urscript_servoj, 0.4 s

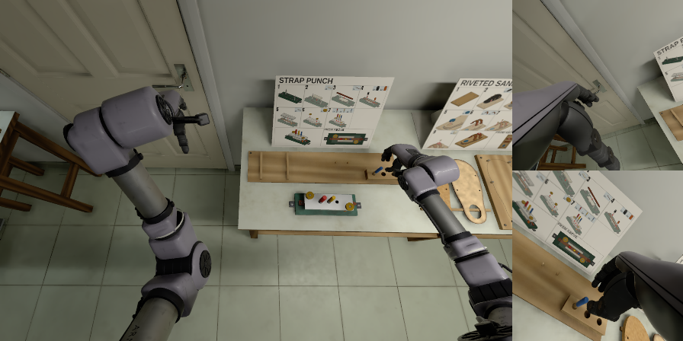R joints -12 44 90 31 -42 22, 421 -554 135, 0 1 -100, 97 -26 0, 24, tips 15 27 124, 22 66 125, 5 66 125, -11 40 66, -27 38 59. L joints 32 -15 116 164 110 172, 545 86 439, 0 1 -100, -100 1 0, 96, tips 15 12 123, 26 -105 124, 5 -106 125, -16 -106 122, -40 -102 103. Torso joints 671. Base. Camera 214 -13 918, 35 -9 -93, -24 -97 0
servoj([-0.2153, 0.7616, 1.5719, 0.5338, -0.7411, 0.3840]) # right
rq_move(192) # right
set_thumb([0.015, 0.027, 0.124]) # right
set_index([0.022, 0.066, 0.125]) # right
set_middle([0.005, 0.066, 0.125]) # right
set_ring([-0.011, 0.040, 0.066]) # right
set_little([-0.027, 0.038, 0.059]) # right
servoj([0.5573, -0.2623, 2.0211, 2.8597, 1.9142, 3.0097]) # left
rq_move(0) # left
set_thumb([0.015, 0.012, 0.123]) # left
set_index([0.026, -0.105, 0.124]) # left
set_middle([0.005, -0.106, 0.125]) # left
set_ring([-0.016, -0.106, 0.122]) # left
set_little([-0.040, -0.102, 0.103]) # left
set_torso([0.671])
set_base([0.000, 0.000, 0.0000])

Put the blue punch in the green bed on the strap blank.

servoj([-0.1960, 0.7218, 1.5291, 0.5177, -0.7223, 0.3482]) # right
rq_move(208) # right
set_thumb([0.016, 0.033, 0.123]) # right
set_index([0.022, 0.064, 0.125]) # right
set_middle([0.005, 0.063, 0.124]) # right
set_ring([-0.011, 0.040, 0.065]) # right
set_base([0.000, 0.000, 0.0004])
